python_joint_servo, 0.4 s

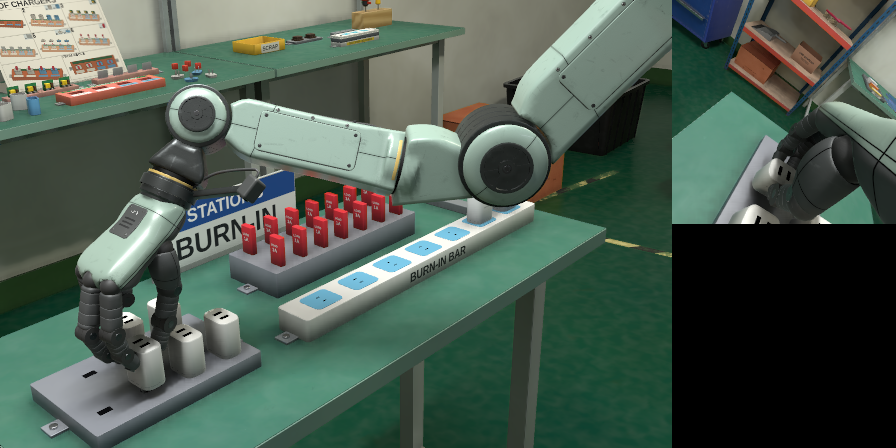R joints -23 35 69 27 -79 -47, 660 359 80, 0 0 -100, 33 95 0, 24, tips 19 36 148, 31 78 150, 7 79 149, -13 48 75. Torso joints 677. Camera 119 976 540, 40 -84 -38, -91 -42 -3
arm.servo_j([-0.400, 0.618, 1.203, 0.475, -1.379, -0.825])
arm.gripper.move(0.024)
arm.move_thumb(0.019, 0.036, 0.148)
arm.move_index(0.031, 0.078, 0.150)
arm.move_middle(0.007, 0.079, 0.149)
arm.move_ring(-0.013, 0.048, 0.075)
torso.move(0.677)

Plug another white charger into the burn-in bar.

arm.servo_j([-0.389, 0.627, 1.389, 0.454, -1.541, -0.717])
arm.gripper.move(0.009)
arm.move_thumb(0.022, 0.066, 0.137)
arm.move_index(0.029, 0.063, 0.145)
arm.move_middle(0.007, 0.065, 0.144)
arm.move_ring(-0.013, 0.049, 0.071)
